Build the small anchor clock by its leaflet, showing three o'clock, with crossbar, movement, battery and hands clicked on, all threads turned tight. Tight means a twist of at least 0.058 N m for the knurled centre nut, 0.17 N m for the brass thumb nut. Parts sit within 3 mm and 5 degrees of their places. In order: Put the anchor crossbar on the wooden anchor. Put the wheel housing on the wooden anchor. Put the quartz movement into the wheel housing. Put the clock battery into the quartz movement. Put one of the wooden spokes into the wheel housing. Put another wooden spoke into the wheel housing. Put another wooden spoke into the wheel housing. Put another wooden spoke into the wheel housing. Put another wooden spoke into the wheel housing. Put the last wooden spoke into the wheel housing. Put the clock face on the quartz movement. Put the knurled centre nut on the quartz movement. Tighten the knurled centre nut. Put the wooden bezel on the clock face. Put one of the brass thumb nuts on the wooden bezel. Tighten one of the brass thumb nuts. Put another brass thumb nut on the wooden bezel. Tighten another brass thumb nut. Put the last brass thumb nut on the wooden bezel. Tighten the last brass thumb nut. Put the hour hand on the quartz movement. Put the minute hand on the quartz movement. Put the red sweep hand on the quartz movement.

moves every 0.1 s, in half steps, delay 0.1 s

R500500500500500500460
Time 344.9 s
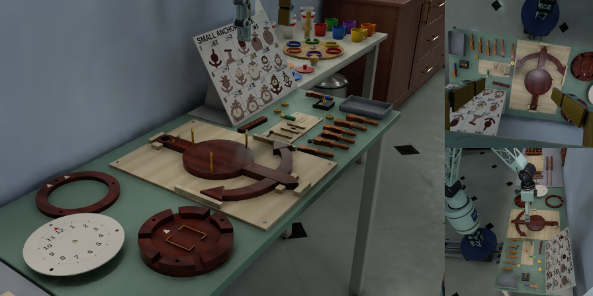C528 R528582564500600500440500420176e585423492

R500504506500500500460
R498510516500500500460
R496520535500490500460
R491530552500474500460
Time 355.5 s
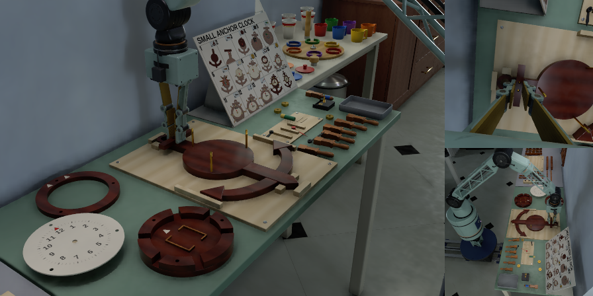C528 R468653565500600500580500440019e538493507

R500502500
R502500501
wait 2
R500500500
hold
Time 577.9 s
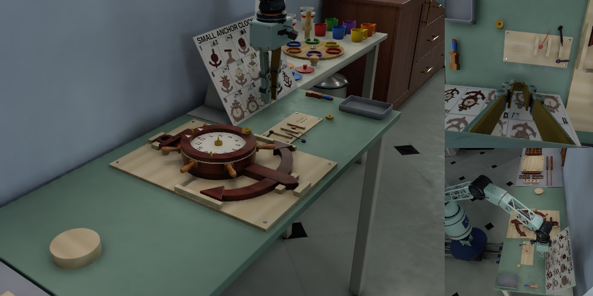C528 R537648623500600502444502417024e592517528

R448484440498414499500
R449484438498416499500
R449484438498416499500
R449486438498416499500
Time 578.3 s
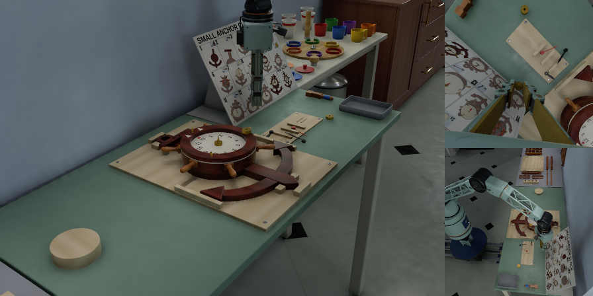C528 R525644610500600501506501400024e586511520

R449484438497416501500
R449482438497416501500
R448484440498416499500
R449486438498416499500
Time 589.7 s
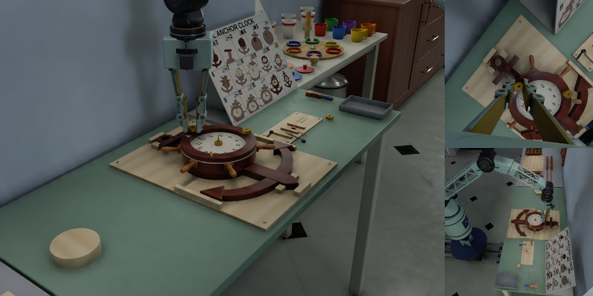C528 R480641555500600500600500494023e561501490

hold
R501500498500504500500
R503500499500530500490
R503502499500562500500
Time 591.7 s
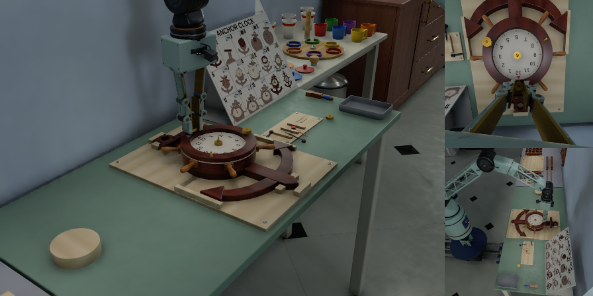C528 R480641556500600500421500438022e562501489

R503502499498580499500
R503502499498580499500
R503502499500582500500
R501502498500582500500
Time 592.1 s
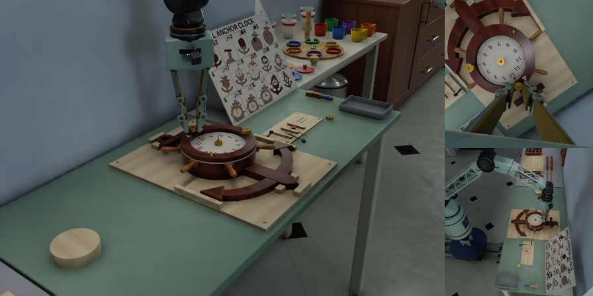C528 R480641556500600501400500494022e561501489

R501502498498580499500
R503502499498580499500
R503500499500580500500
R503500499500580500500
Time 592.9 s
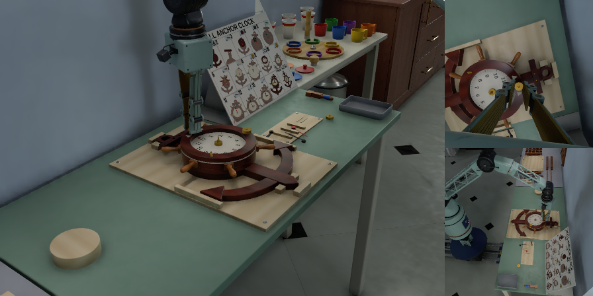C528 R480641556500600500459500591022e561502489

R503500499500582500500
R501500498498580499500
R501500498498580499500
R501500498500572500500
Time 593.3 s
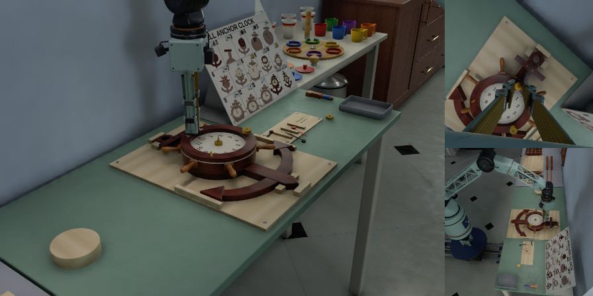C528 R480641556500600500518500598022e562501489

R501500498500544500500
hold
hold
R500500500500500500500
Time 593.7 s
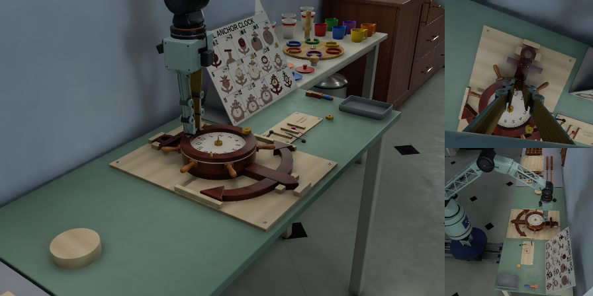C528 R480641555500600501544500590022e562501489

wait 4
R500500500500500500510
R500500500500500500509
hold
hold
R500500500500486500500
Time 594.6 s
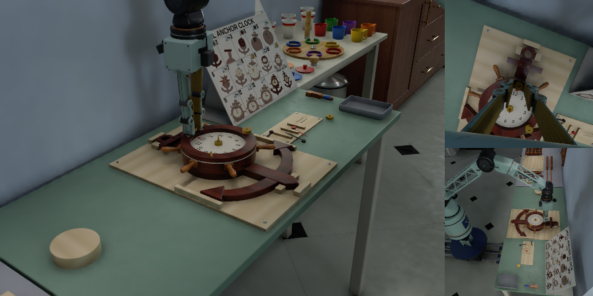C528 R480641555500600501543500590032e562501489

R500500500498454499500
R500500500498430499500
R500500500500422500500
R501500498500420500500
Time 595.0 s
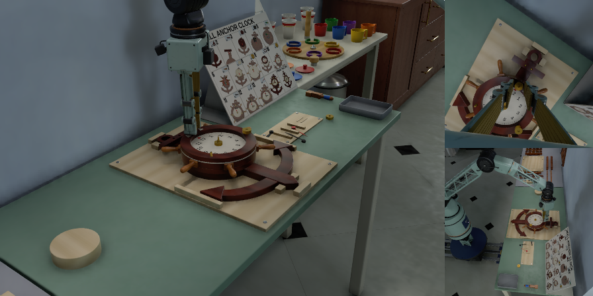C528 R480641556500600500514500599031e561502490

R501500498500422500500
R500502500500422500500
R500500500500422500500
R500500500500422500500
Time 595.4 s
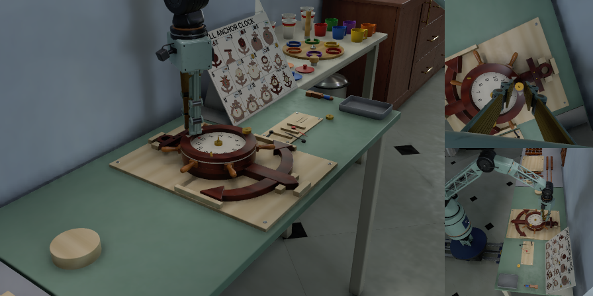C528 R480641555500600500455500590031e561501490

R500500500500422500500
R500500500500422500500
R500500500500420500500
R500500500500420500500
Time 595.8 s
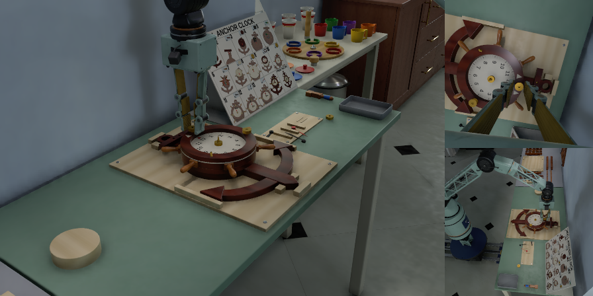C528 R480641555500600500413500549031e561501490

R500500500500422500500
R500500500500422500500
R500500500500422500500
R500500500500422500500
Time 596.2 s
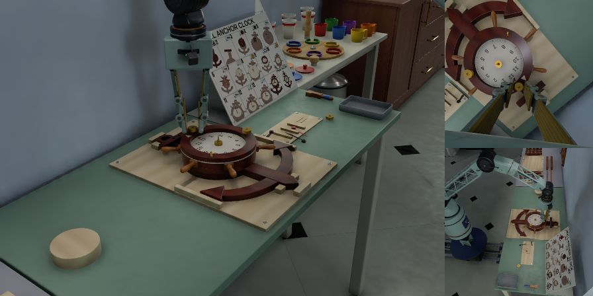C528 R480641555500600500401500490031e561501490

R500500500500422500500
R500500500500422500500
R500500500500422500500
R500500500500422500500
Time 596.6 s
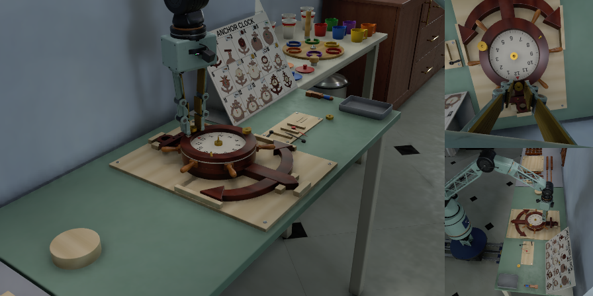C528 R480641555500600500424500435031e561502490

R500500500500422500500
R500500500500422500500
R500500500500422500500
R500500500502422501500
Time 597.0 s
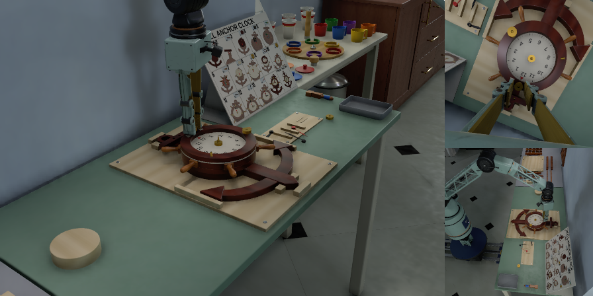C528 R480641555500600500474500403031e561502490

R500500500502422501500
R500500500500422500500
R500500500500422500500
R500500500500422500500
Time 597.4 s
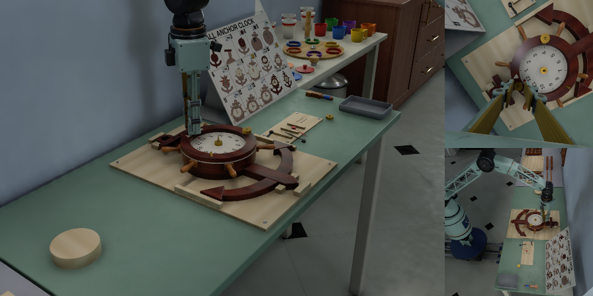C528 R480641555500600500533500406031e562501489

R500500500500422500500
R499500502500422500500
R500500500500422500500
R500500500500422500500
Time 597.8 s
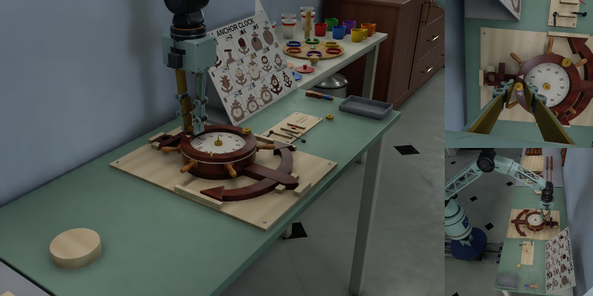C528 R480641555500600500581500441031e562501490

R500500500500422500500
R500500500500422500500
R500500500500420500500
R500500500500426500484
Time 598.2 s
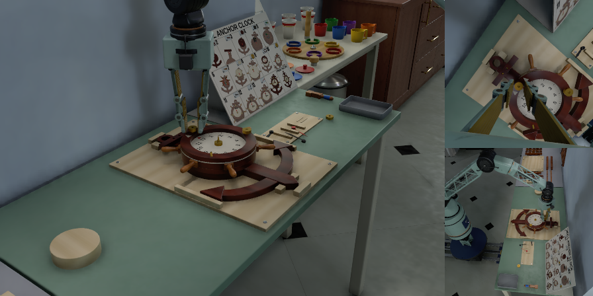C528 R480641555500600500600500498031e562502490

R500500500500456500500
hold
hold
hold
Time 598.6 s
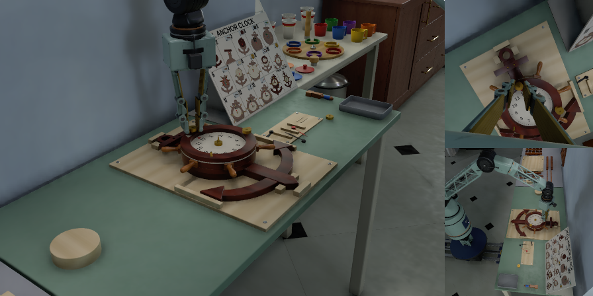C528 R480641555500600500594500533023e561502490

R502500501500500500500
R502500501500506500500
R501502498500534500490
R501502498500562500500
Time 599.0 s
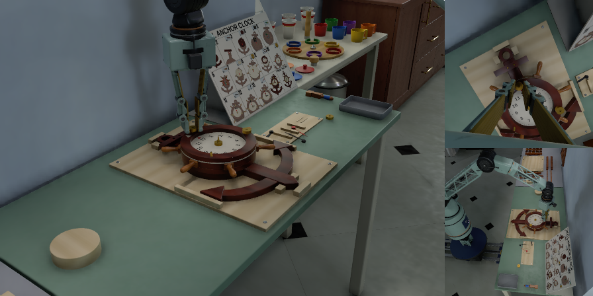C528 R480641555500600500595500531022e561502490

R500502500500576500500
R502502501500580500500
R502502501500580500500
R503502499500580500500
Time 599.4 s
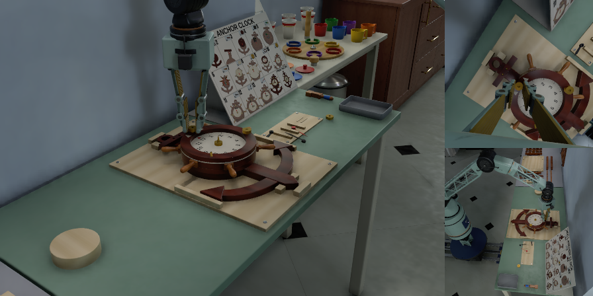C528 R480641555500600500598500478022e561501490

R503502499500578500500
R503502499500578500500
R503502499500580500500
R503502499500580500500
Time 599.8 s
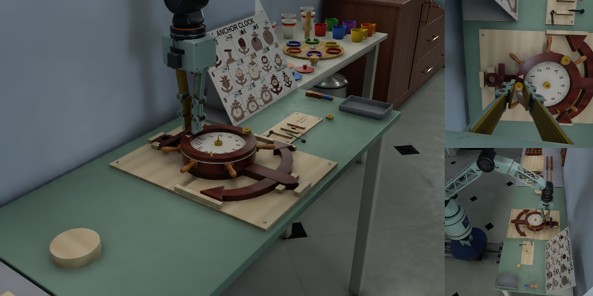C528 R480641555500600500568500427022e562501489

R503502499500578500500
R503502499500578500500
R503502499498580499500
R503502499498580499500
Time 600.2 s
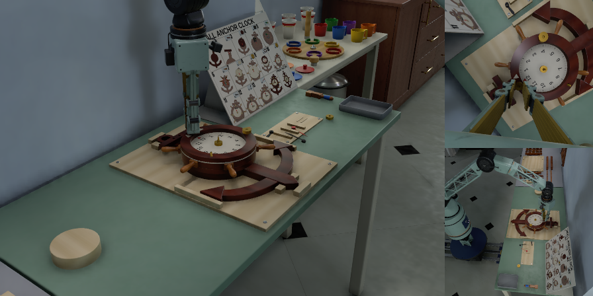C528 R480641555499600501514501401022e562501489

R503502499498578499500
R503502499500578500500
R503502499500580500500
R503502499498580499500
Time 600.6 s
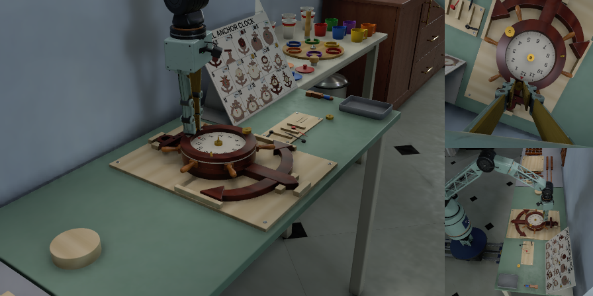C528 R480641556500600501456500410022e562501489

R503502499498578499500
R503502499498578499500
R503502499500580500500
R503502499500580500500
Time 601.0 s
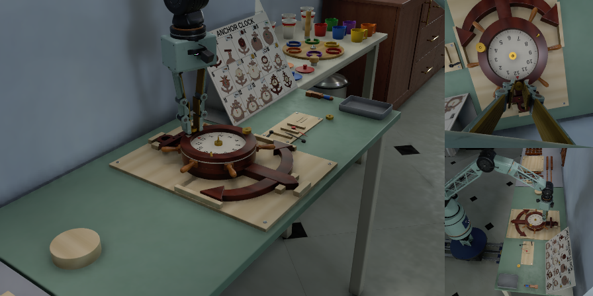C528 R480641556500600501413500451022e561501489

R503502499498578499500
R501502498498578499500
R503502499500580500500
R501502498500580500500
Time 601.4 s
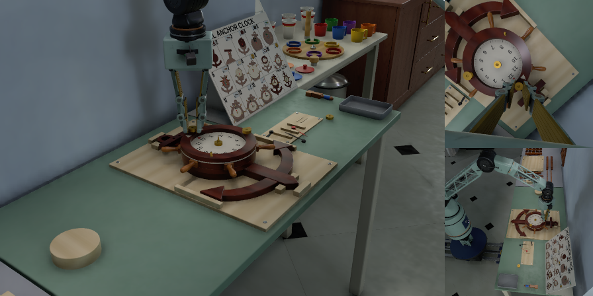C528 R480641556500600500400500510022e561502490

R501502498500578500500
R501502498500578500500
R503502499500578500500
R503502499499580502500
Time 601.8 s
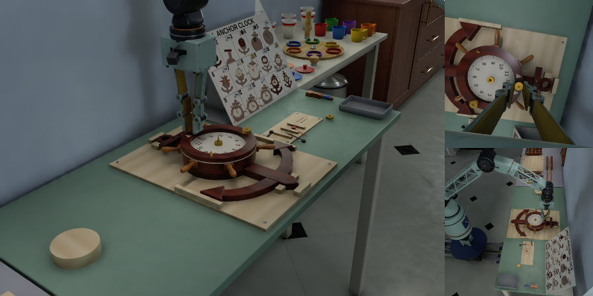C528 R480641556500600501424500565022e561502489

R501502498499580502500
R501502498500578500500
R501500498498578499500
R501500498498578499500
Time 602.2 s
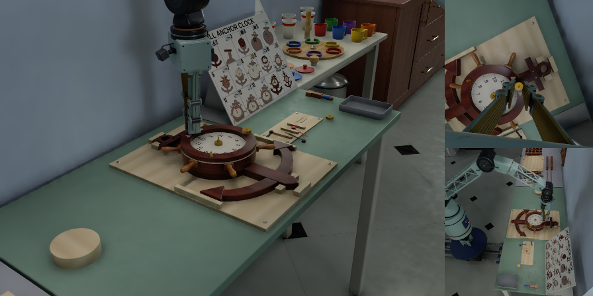C528 R480641556500600501474499597022e561501489

R501500498500580500500
R501500498500578500500
R501500498500558500500
R500500500500526500500
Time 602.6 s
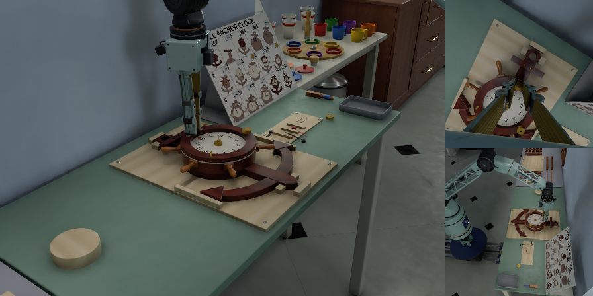C528 R480641555500600500533500594022e561501489

hold
hold
R501500498500500500510
R501500498500500500509
hold
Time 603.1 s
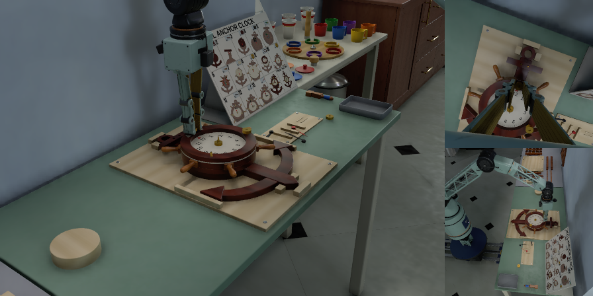C528 R480641555500600501544500590022e561501489

hold
R499500502500492500500
R499500502500462500500
R500500500500434500500
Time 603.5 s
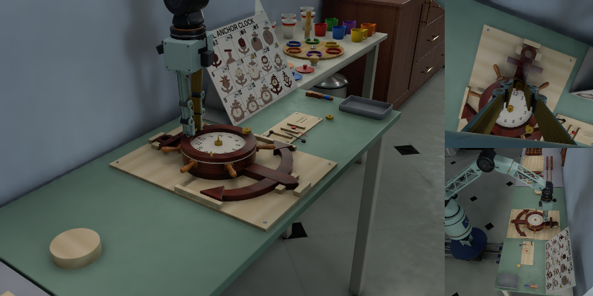C528 R480641555500600501542500591031e561501489

R500500500500422500500
R500500500500422500500
R500500500500422500500
R500500500500422500500
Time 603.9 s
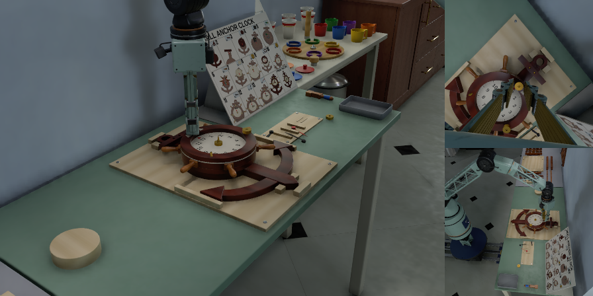C528 R480641555500600500489500599031e561501489

R500500500500420500500
R500500500500422500500
R500500500500422500500
R500500500501422498500
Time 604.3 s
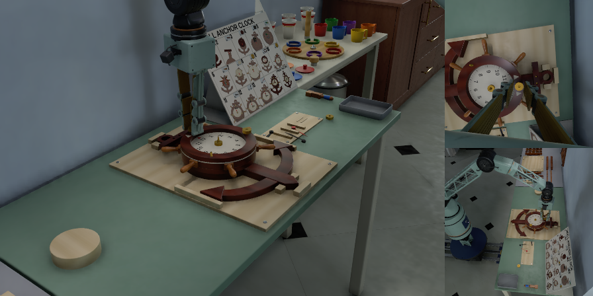C528 R480641555500600500434499575031e562501489

R500500500501422498500
R500500500500422500500
R500500500500422500500
R500500500500422500500
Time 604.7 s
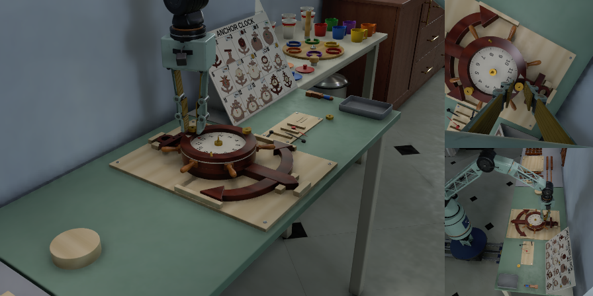C528 R480641555500600500403500524031e561501489

R500500500500422500500
R500500500500422500500
R500500500500422500500
R500500500500420500500
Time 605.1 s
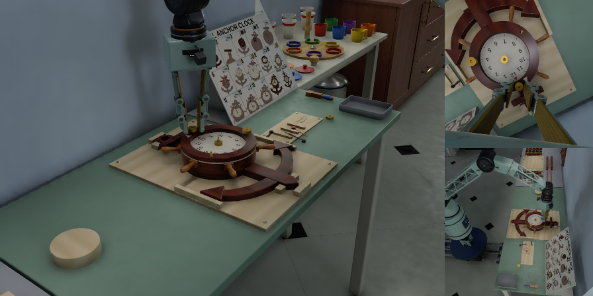C528 R480641555500600500406500465031e562501489

R500500500500422500500
R500500500501422498500
R500500500501422498500
R500500500500422500500
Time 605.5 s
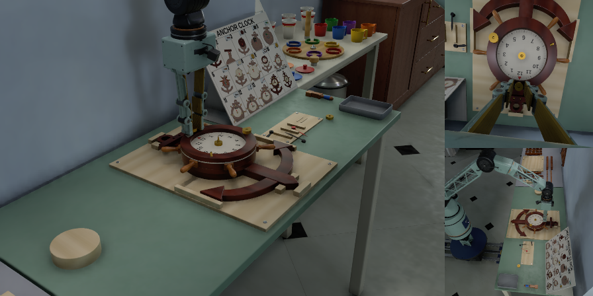C528 R480641555500600500443500418031e561501489

R500500500500422500500
R500500500500422500500
R500500500500422500500
R500500500500422500500
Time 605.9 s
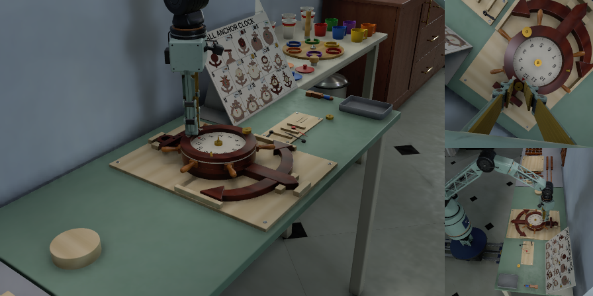C528 R480641555500600500499500400031e561501489

R500500500500422500500
R500500500500422500500
R500500500500422500500
R500500500500422500500
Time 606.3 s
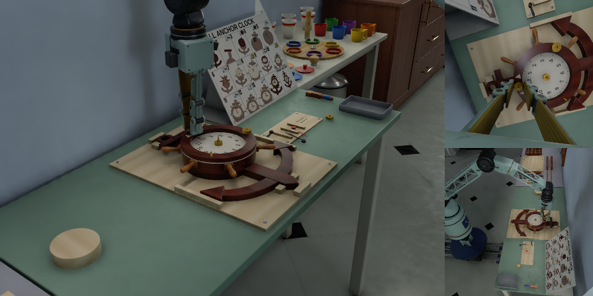C528 R480641555500600500556500417031e562501490

R500500500500422500500
R500500500500420500500
R500500500500422500500
R500500500500422500500
